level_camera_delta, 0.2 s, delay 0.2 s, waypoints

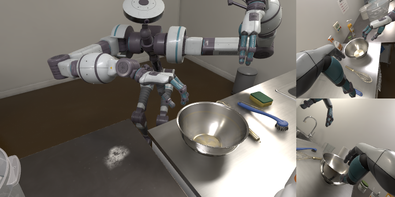R 102 451 639, 51 78 -37, 63 -63 -45, 47, tips 21 25 153, 30 92 155, 6 92 154. L 388 318 787, 0 100 0, 27 0 96, 119, tips 21 14 152, 30 -130 154, 6 -130 154. Camera 616, -2 56 83, 100 4 0

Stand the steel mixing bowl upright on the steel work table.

R514549490500501500487t500505500i500492500m500494500 L500500500
